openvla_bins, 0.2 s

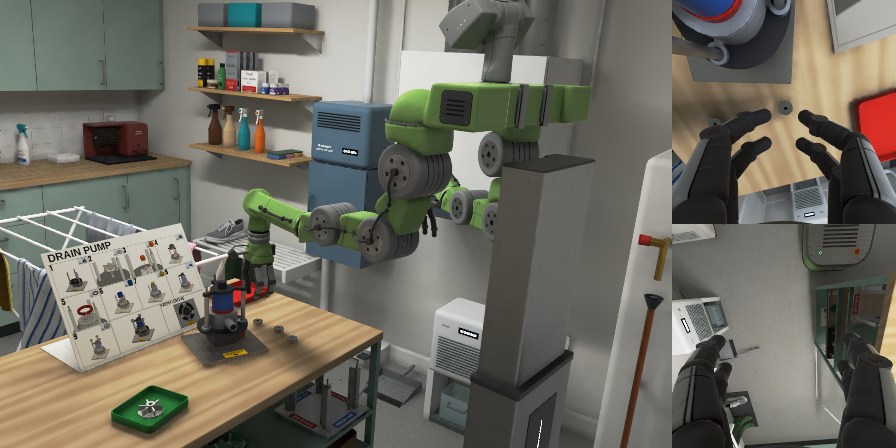R 264 39 1991, -5 96 26, -68 16 -72, 126, tips 18 -74 147, 18 74 147, -18 74 147, -18 -74 147. L -221 191 1731, -5 96 27, -54 -26 80, 29, tips 18 23 147, 18 -22 146, -18 -22 146, -18 23 146. Base. Camera 759, 5 -96 -26

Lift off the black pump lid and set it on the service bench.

128 128 128 128 128 128 255 128 128 128 128 128 128 128 128 128 128 128 128 126 95 110 127 148 135 65 128 128 128 128 128 128 128 128 128 128 128 128 128 128 128
